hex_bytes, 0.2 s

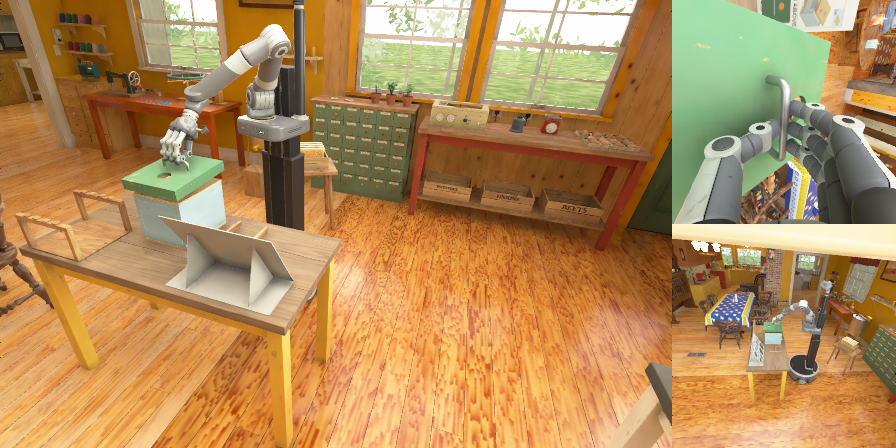R -633 509 1397, -23 77 -60, -26 -64 -72, 6, tips 0 -16 176, 30 13 179, 0 13 178, -30 13 178. Base. Camera 844, 2 49 87, 100 -4 0

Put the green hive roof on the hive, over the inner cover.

7EA79A84480380A807FFF800800800800800800800800800800800800800800800
